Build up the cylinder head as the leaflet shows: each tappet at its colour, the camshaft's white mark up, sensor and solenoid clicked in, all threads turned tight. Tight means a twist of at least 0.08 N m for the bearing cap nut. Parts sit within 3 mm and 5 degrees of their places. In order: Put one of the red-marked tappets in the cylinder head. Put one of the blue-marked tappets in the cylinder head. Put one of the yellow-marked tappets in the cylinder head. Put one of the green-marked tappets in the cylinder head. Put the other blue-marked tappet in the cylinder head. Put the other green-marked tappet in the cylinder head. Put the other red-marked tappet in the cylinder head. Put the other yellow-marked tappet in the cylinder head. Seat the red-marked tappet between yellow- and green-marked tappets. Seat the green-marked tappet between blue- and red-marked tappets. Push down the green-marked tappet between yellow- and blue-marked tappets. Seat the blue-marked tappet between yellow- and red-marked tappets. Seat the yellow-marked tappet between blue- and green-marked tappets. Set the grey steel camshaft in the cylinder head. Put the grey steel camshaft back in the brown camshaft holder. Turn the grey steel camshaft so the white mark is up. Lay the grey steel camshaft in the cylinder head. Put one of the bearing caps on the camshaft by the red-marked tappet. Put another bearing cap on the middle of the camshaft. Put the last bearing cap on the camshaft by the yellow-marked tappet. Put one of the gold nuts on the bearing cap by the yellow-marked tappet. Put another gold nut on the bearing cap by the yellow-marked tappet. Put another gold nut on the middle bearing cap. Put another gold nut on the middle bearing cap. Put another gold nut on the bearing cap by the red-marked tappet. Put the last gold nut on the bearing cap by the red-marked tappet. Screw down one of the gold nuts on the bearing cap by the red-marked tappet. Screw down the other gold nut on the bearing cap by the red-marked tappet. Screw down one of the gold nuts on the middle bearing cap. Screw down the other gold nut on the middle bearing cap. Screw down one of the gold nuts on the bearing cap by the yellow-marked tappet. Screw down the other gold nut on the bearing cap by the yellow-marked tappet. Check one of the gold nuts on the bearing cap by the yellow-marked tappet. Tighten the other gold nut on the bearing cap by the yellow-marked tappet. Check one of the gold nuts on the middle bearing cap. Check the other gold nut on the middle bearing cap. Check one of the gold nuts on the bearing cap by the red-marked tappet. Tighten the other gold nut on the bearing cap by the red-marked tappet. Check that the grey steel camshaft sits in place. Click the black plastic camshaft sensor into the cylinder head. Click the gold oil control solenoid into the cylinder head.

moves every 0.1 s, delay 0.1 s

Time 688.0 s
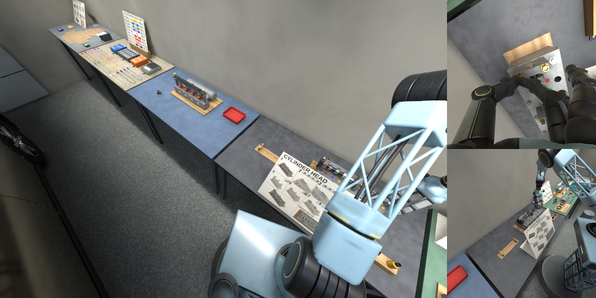C555 R715689310501600500406501465000t500487675i530594676m500503674r470595676e619556326

hold
R500501501
R500494501500497501500
R500494501500481500500m500463475
R501496500500464500500t500529484
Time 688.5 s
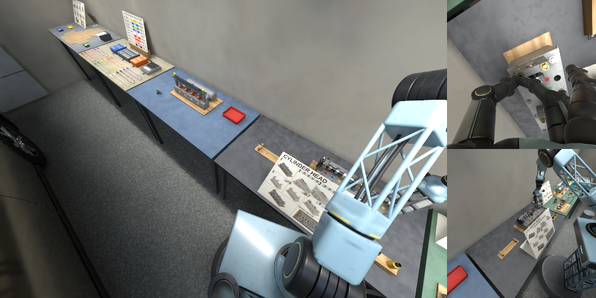C555 R714687310500600500408500460000t500487675i530594676m500503675r470595676e617556325

R501499499500456500500
R501500500500455500500e506488484
R500499500500454500500
R500499500500453499500
R501500499500453500500
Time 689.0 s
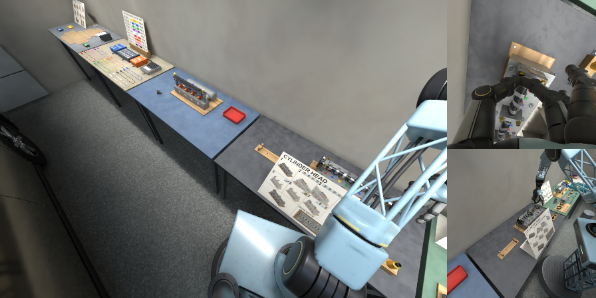C555 R715687310500600500469500405000t500487675i530594676m500503675r470595676e621549316

R500501499500453500500t500526486i500495502m500466478r500495502
R500500500500453500500t500520490i500491503m500474485r500491503
R500500500500453500500t500514492i500491503m500482490r500491503
R500499500500452500500t500508495i500491503m500490495r500491503
R500500500500452500500t500502498i500491503m500499500r500492503
